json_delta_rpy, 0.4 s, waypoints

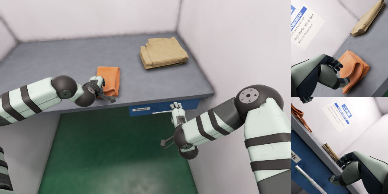R 532 -79 822, 73 12 -67, 66 12 74, 37, tips 13 15 105, 17 64 105, 3 65 105, -10 64 103. L 579 255 895, 38 6 -92, -91 -16 -38, 32, tips 13 -17 104, 17 -61 106, 3 -62 105, -11 -61 102. Base. Head 6 49. Camera 132 9 1375, 66 6 -75, 10 -100 0

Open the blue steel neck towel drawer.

{"right": {"position": {"x": 15.9, "y": -6.5, "z": -68.0}, "rotation": {"roll": 0.1, "pitch": -2.8, "yaw": 2.5}, "grip": 0.47, "thumb": {"thumb_x": 0.1, "thumb_y": -0.3, "thumb_z": 0.0}, "index": {"index_x": 0.0, "index_y": -0.1, "index_z": 0.0}, "middle": {"middle_x": 0.0, "middle_y": 0.4, "middle_z": 0.0}, "ring": {"ring_x": 0.0, "ring_y": 0.1, "ring_z": 0.0}}, "left": {"thumb": {"thumb_x": -0.1, "thumb_y": -0.2, "thumb_z": 0.0}, "middle": {"middle_x": 0.2, "middle_y": -0.2, "middle_z": 0.1}, "ring": {"ring_x": -0.8, "ring_y": 0.2, "ring_z": 0.4}}, "base": {"forward": 0.1, "left": 0.0, "turn_left": 0.0}}
